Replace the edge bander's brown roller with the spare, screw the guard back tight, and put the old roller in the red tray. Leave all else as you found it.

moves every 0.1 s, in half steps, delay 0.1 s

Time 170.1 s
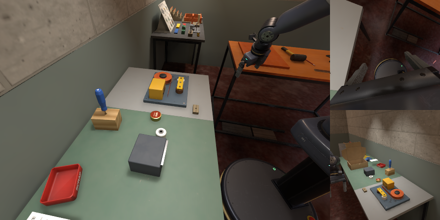C543 R609593430512593534590475536110e639478364

hold
B503499500
B512497500
B524495500
B535492500
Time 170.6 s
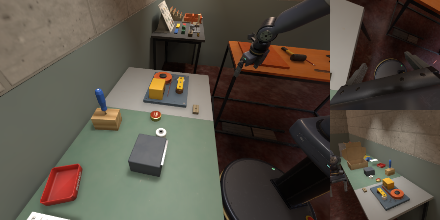C543 R606593430512593534590475536110e637478364

B544489500
B552487500
R497500500 B557487501
B561486501
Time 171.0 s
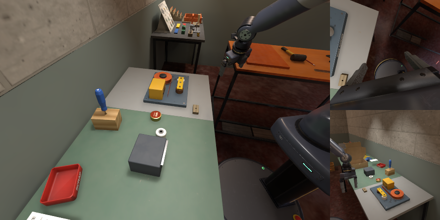C543 R585593431512593534590475536110e618478365

B562485500
B561485500
B558486500
B552488500
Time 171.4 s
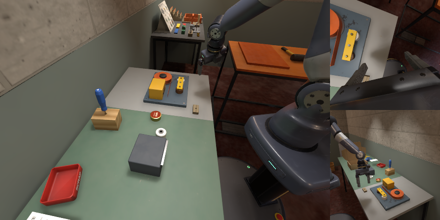C543 R556593433512593534590475536110e590478366

B543490500
B534492501
B523495501
B512497500
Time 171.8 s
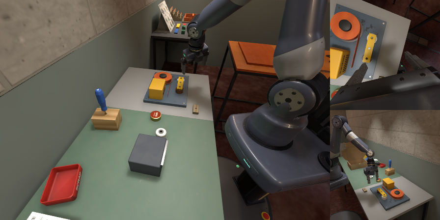C543 R538593433512593534590475536110e569478367

hold
hold
hold
hold
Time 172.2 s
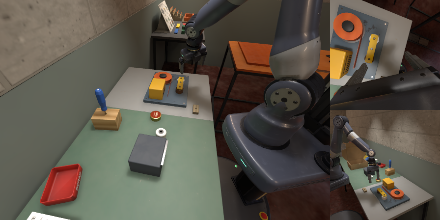C543 R537593434512593534590475536110e566478368

R492498499500506503495
R456488501503536513500
R415478502507566526495
R393474495506580532500
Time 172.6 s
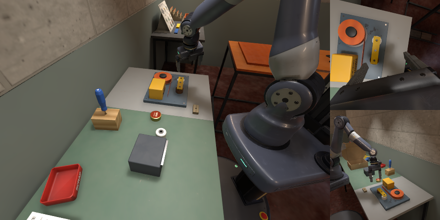C543 R530591434512593534596481519101e565479368

R387474489503584531494
R389476479501582531500
R387478471501584531495
R389480464499584530500
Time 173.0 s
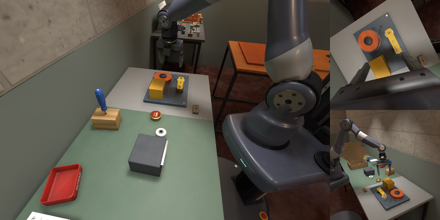C543 R505585431509595529590505457090e555483368

R391482457498584528495
R392484446498584528500
R392488437495584525495
R400490431493580522500
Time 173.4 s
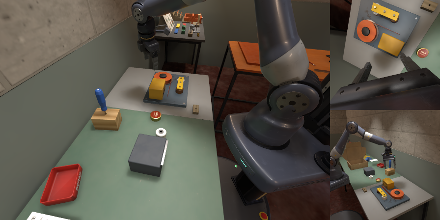C543 R481582420505597523545519412080e544489367

R403492425494580521495
R411494419493578519500
R415494415490576516495
R420496408489576515500
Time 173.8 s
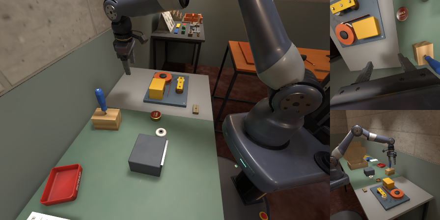C543 R459580403502599515484516402070e533495363

R425498401489576512495
R431498396488574508500
R439500396487570506500
R454502410490560504500
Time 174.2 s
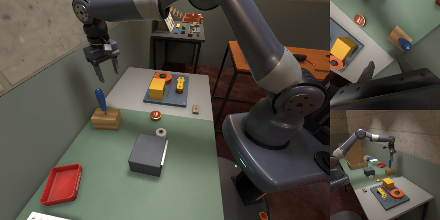C543 R443580381501600506434505425064e523503357

R467500428491548502497
R478498450494532502500
R489498469497520503500
R496500483497512500500
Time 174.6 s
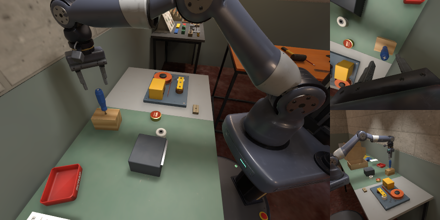C543 R436580367500600501414500450061e518509351

R499498493
hold
hold
hold
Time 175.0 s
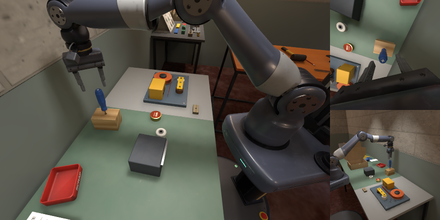C543 R435580366500600500412500453061e517509350

hold
hold
hold
R504498502
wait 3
R506514510498502501500
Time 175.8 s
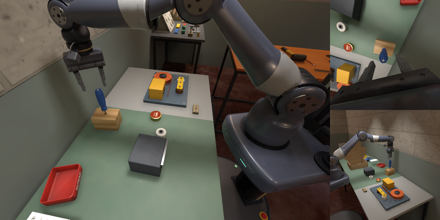C543 R435580366500600500412500453061e517509351

R511532519498504501490
R510550515
R504564505498500501486
R503572500
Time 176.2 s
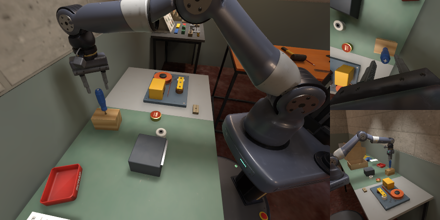C543 R437587369500600499411499454051e517510352

R503566500500500500500
R503544500
R502520499
hold
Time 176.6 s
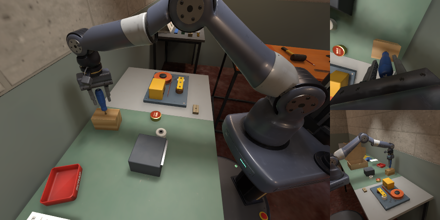C543 R436601369500600498411499454044e514514353

hold
R503498500500500500460
R503498500500500500460
R503498500500500500460
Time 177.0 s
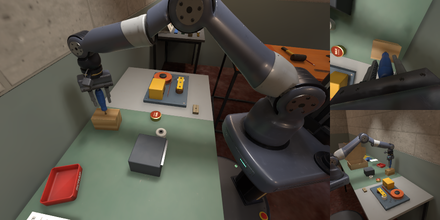C543 R437601368500600498411499454040e514514353

hold
hold
hold
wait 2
R503474500
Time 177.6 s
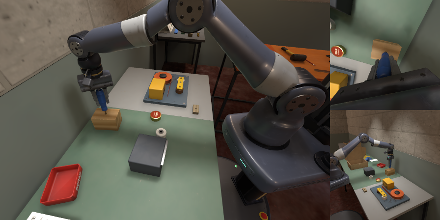C543 R437601368499600498411499454027e514514353

R501448502
R501416502
R505398506500504500500
R524398522501522502500
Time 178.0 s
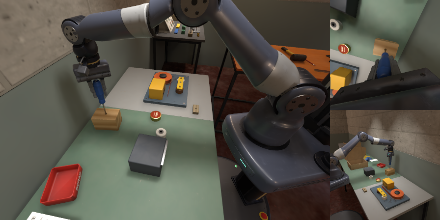C543 R437588369500600498411499455027e516511353

R548420540502542499500
R570446559500556500500
R583468571500564500500
R588484574502564499500
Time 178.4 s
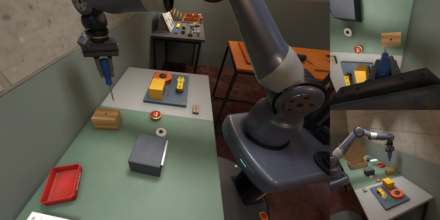C543 R448573379498600499401498487027e526499355

R584490570502564499500
R583492568502574499500
R584494570502586499500
R586496571499588498500
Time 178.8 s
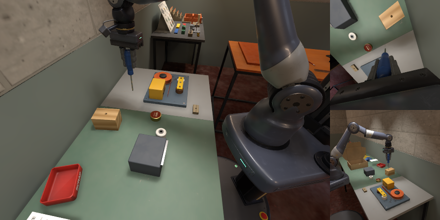C543 R467572395499600500409499541027e539489360

R587498573499586498500
R588498574502584499500
R590500576502584499500
R588502574502588499500
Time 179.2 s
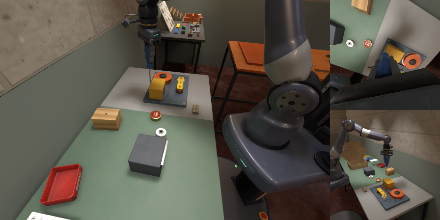C543 R486571411499600500452499588027e550484365

R584506570500588497500
R582512567500580497500
R583516568502574499500
R583528568502570499500
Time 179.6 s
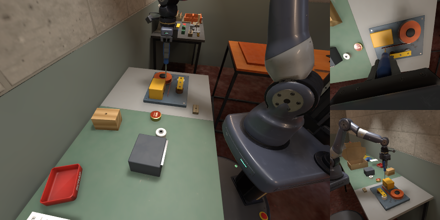C543 R504574426500600500514500599027e557482370

R580538565500566500500
R567540556500558500500
R548534540502548499500
R532524525502534499500
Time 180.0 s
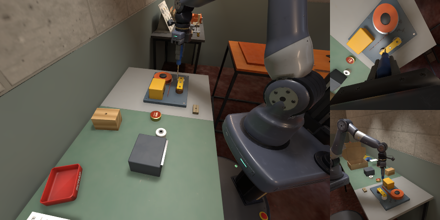C543 R520582440500600500558500582027e562484378

R522514516500522500500
R512508508500512500500
hold
R500500500
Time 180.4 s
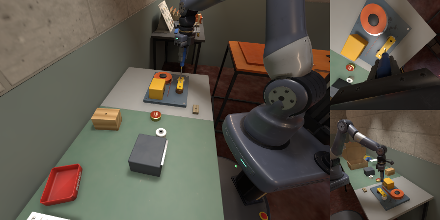C543 R524585443500600500570500572027e563485381

R500498500500500500500
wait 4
R500498497
R499498496
hold
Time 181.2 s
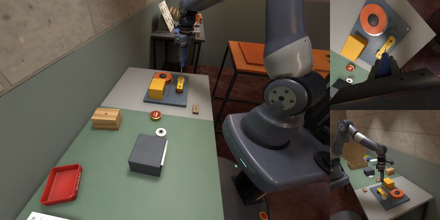C543 R524585443500600500570500572027e563486381

hold
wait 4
R500502497
R502504493
R502506490
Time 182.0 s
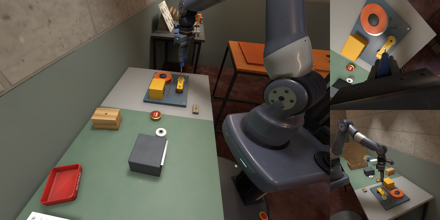C543 R524585443500600500570500572027e563486381

R502506493
R502508496
R500508497
R500508497
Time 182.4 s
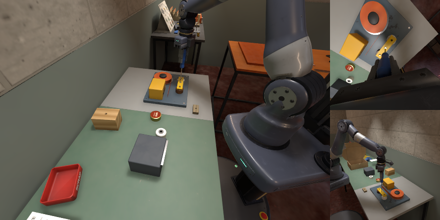C543 R524587442500600500570500572027e563485381

R500508500
R500508500
R500498497500500500500
hold
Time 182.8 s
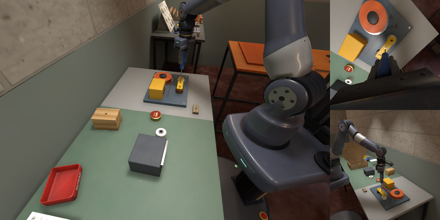C543 R524588442500600500570500572027e563486381

hold
hold
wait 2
R502500499500490500500
R502502499500476500500
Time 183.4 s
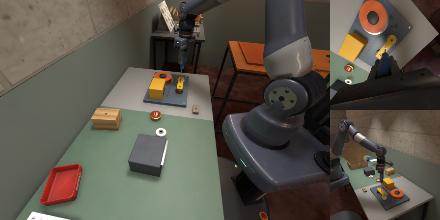C543 R524588441500600500569499573027e563486381

R502504499498458501500
R500504497498442501500
R500504497500432500500
R500504497500428500500
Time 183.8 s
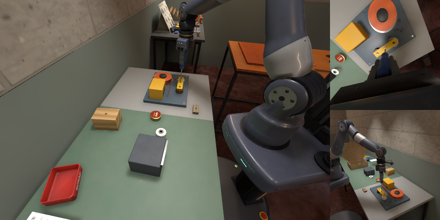C543 R525589441500600501533499594027e563486381

R503504497498430501500
R503504497498430501500
R500504497498428501500
R500504497500428500500
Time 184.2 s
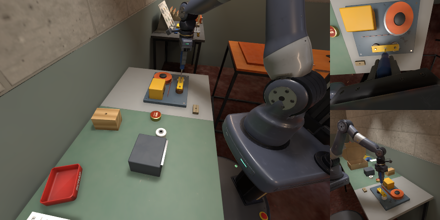C543 R525588441500600501487499599027e563486381

R500504497498428501500
R502502499498428501500
R502502499498428501500
R502502499498428501500
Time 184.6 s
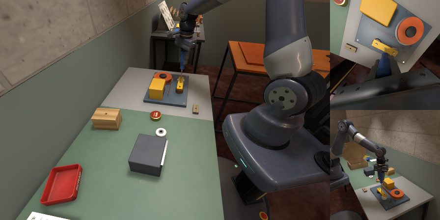C543 R525589441500600501437499578027e563486381

R502502499498414501500
R502502499498398501500
R502502499498392501500
R502502499498392501500
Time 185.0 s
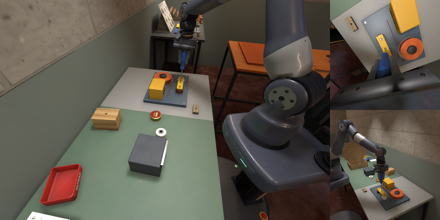C543 R525589442500600500402500520027e563486381

R502502499498392501500
R500502497498390501500
R499502498500390500500
R499502498498392501500
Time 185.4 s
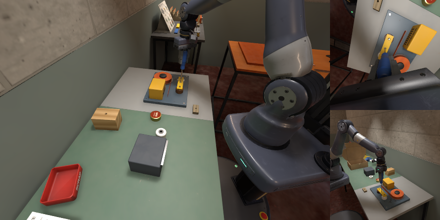C543 R525589442500600500419500442027e563486381

R500502500498392501500
R500502500498390501500
R499502498498390501500
R499502498498390501500
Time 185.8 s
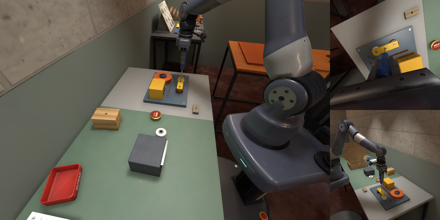C543 R525589442500600500487500401027e563486382

R499502498500392500500
R500502497500392500500
R500502497498390501500
R500502497498390501500
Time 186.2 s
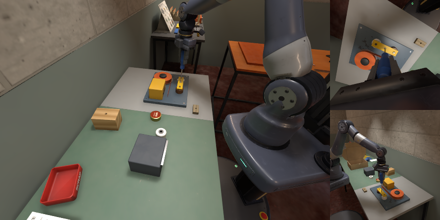C543 R525589442500600500563500423027e563486382

R499502496498390501500
R499502496498390501500
R499502496498390501500
R499502496498398501500
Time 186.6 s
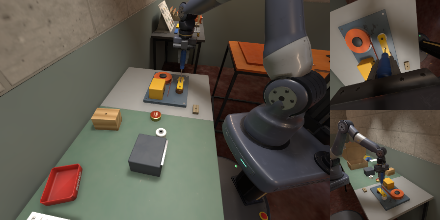C543 R525589442500600500600500494027e563486381

R500502497498436501500
R500502497
hold
hold
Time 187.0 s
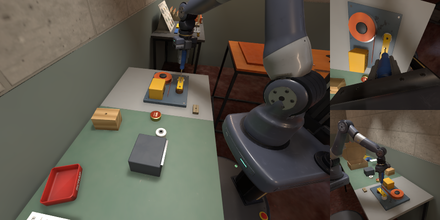C543 R525589442500600500595500532027e563486381

R500484497
R498466494
R484454485500506500500
R465452472500514500500
R442454452500522500500
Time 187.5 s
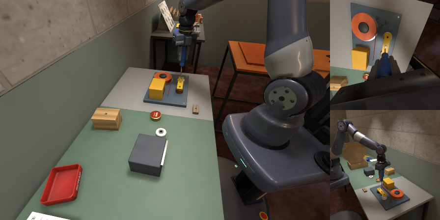C543 R523583440500600500595500531027e564484379

R425458435500528500500
R416468427499528498500
R416478427499526498500
R416486427500532500500
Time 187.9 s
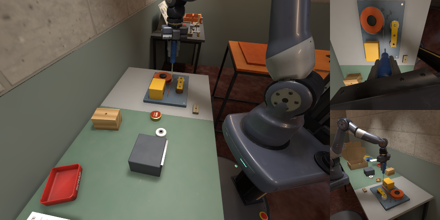C543 R508574428501600500599499512027e560482371

R413490424500540500500
R415494426500540500500
R413496427500538500500
R413498427500536500500
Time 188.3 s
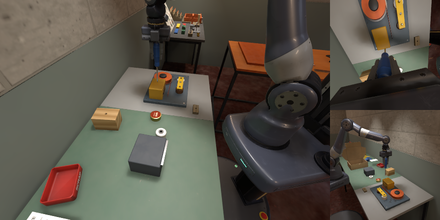C543 R489572412501600500599499485027e552484366

R416500427500536503500
R416504427500538503500
R416506427500538500500
R413510427500536500500
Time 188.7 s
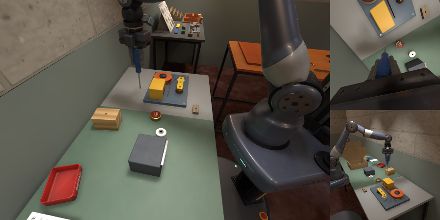C543 R469572396500600500591500458027e541488361

R416514427500534500500
R418522430500530500500
R421532431500528500500
R435534443498524501500
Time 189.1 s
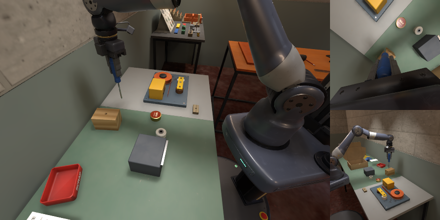C543 R450575380501600500577499436027e528498356

R451530458500520503500
R468520472500516503500
R481512482500510500500
R492506491
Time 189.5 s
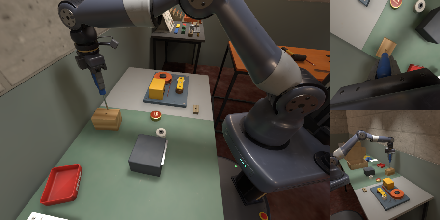C543 R437583369500600500565500424027e518509352

R496502495500502500500
hold
hold
hold
